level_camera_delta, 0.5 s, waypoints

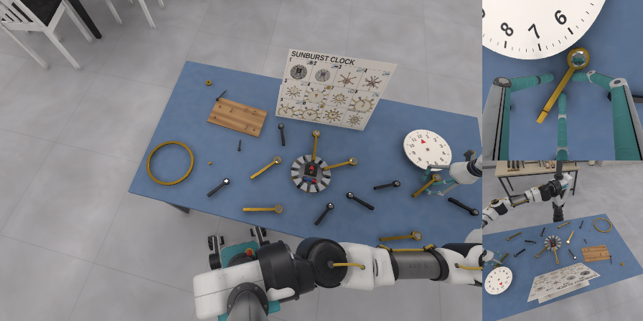R 793 922 244, 0 100 0, 55 0 -83, 38, tips 0 -25 199, 22 12 200, -22 12 200. Base. Camera 1754, -1 93 36, 100 1 0

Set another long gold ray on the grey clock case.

R500500500500500500467t500519496i492496500m507497500 B500500500
